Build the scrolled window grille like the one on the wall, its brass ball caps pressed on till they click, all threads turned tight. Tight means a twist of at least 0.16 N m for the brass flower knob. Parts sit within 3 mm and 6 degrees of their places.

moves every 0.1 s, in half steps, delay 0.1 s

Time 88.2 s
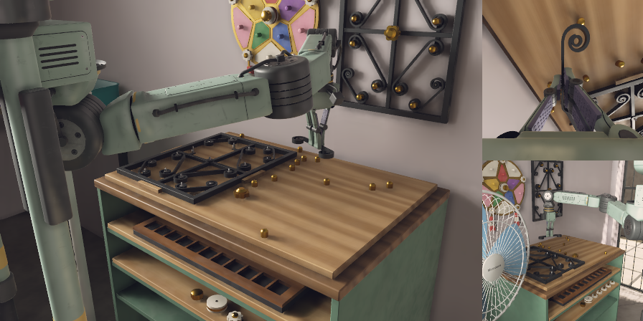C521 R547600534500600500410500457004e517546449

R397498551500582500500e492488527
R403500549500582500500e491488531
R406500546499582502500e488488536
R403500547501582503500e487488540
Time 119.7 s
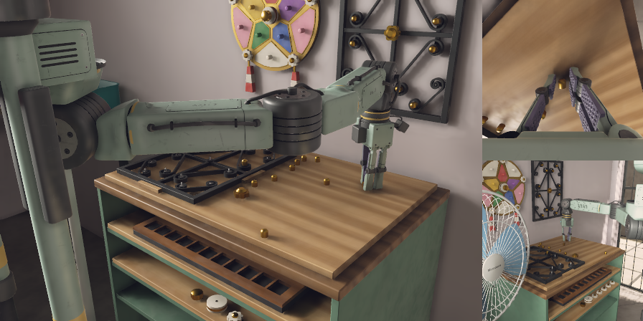C521 R573615504500600500525500403024e519557433

hold
hold
hold
hold
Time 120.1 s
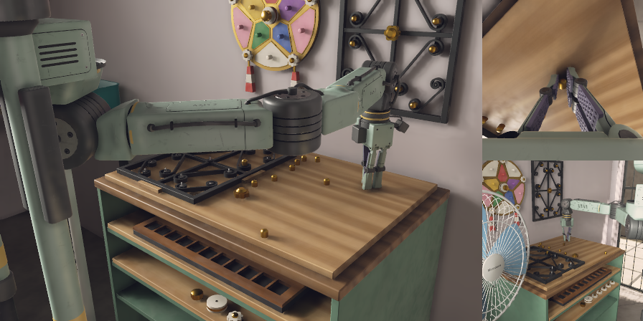C521 R573615504500600500525500403014e519557433

hold
hold
R500498500
R500486500
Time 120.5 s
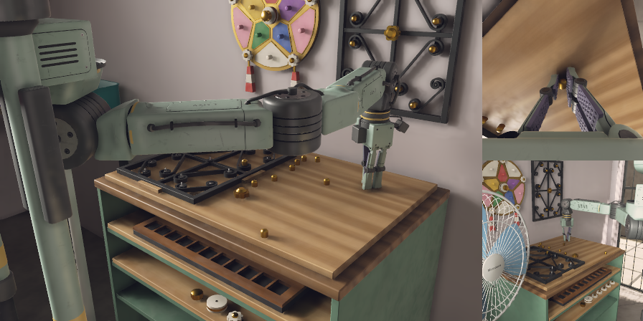C521 R573615504500600500525500403013e519557433

R500472500
R500458500501498496500
R500454500504498491500
R504466500508496478500
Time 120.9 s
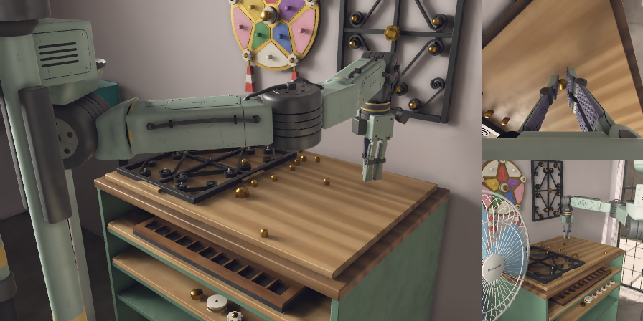C521 R573608504502600501526500403013e519555432

R507482498515494465500e491488426
R508494496518492458500
R508496496519492456500
R508498496519492454500
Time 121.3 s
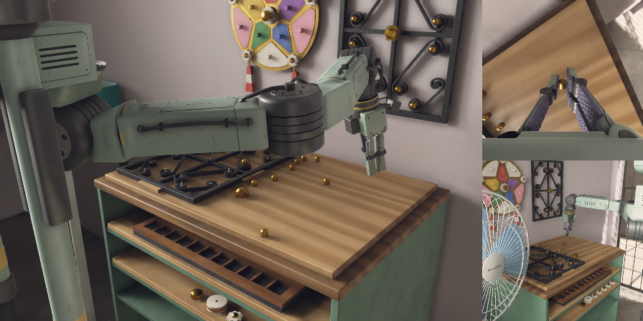C521 R575605504527596511530503405013e517552419

R508500496518494453500
R508498496518494453500
R507496498517494455500
R508498496514494456500
